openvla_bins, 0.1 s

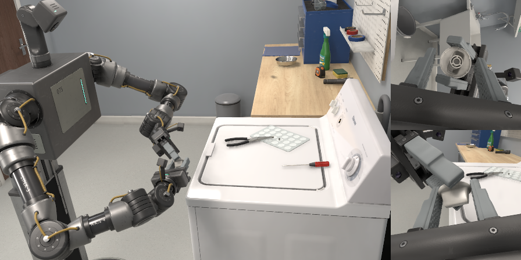R -51 110 1265, 28 -46 84, 90 -19 -40, 39. L -55 105 1263, 52 57 -64, -36 -53 -77, 54. Camera 775, -9 -90 -43

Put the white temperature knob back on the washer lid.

128 128 128 128 128 128 68 128 128 128 128 128 128 78
